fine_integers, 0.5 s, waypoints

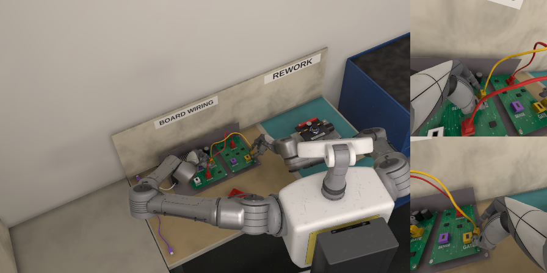R 622 84 46, 13 63 -77, 97 -25 -4, 15, tips 15 29 134, 17 72 135, 6 47 80, -11 43 71. L 633 285 48, 17 -67 -73, -97 -24 0, 15, tips 15 -28 134, 16 -73 135, 7 -46 80, -11 -44 71. Base. Camera -628 442 1690, 65 -8 -76, -23 -97 -10
62231,8388,4557,-20664,-15673,-7107,1490,1499,2877,13398,1651,7244,13510,636,4729,8019,-1066,4334,7146,63289,28508,4763,20135,-15809,8042,1512,1493,-2841,13406,1621,-7303,13518,661,-4644,7961,-1077,-4351,7132,0,0,0

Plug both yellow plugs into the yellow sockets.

62235,8408,4488,-20639,-15633,-7222,620,1619,3397,13399,1668,6591,13523,620,4727,8026,-1064,4335,7156,63360,28456,4737,20122,-15816,8098,1601,1436,-2795,13387,1589,-7243,13501,651,-4667,7997,-1129,-4386,7052,-28,-16,-4
